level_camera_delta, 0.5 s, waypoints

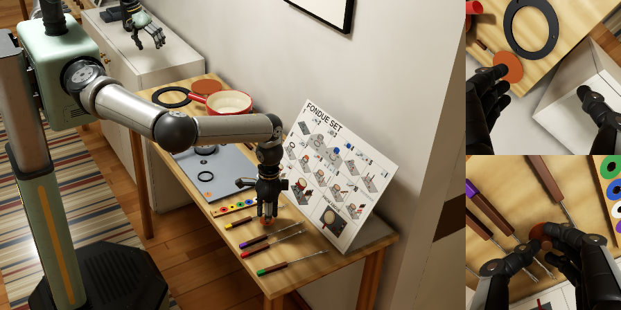R 97 1088 1194, 1 100 0, 2 0 100, 11, tips 0 -12 144, 23 9 145, 0 17 147, -23 7 145. L -352 931 2075, 32 94 -9, -85 33 42, 88, tips 0 54 145, 23 -52 147, 0 -52 147, -23 -52 147. Base. Camera 1135, 0 59 81, 100 1 0

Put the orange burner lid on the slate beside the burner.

R409474606500440501489t500506498i500500500m500490496r500501500 L500500500500500500501t500500500i500500500m500500500r500500500 B500500500
